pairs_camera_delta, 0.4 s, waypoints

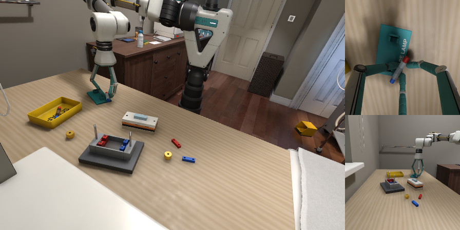R -298 -96 811, -13 82 55, 91 -12 40, 22, tips 0 -18 199, 15 8 199, -15 9 199. Base. Camera 1214, 14 -82 -55

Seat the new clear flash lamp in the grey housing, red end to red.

position x=+0 y=+2 z=+2 rotation rx=-0.1 ry=+0.0 rz=+0.0 grip=-9 thumb thumb_x=+0 thumb_y=+0 thumb_z=+0 index index_x=-6 index_y=-4 index_z=+0 middle middle_x=+5 middle_y=-4 middle_z=+0 | base forward=+0 left=+0 turn_left=+0.0
